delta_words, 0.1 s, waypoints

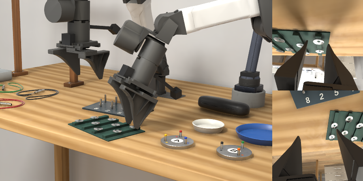R -122 231 1202, -1 100 1, 83 2 -56, 75. L 0 325 1067, -44 87 -23, 46 0 -89, 40. Camera 350, 0 22 97, 100 -2 0

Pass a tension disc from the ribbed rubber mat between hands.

L right 1 down 1 tipaway 0 open 1
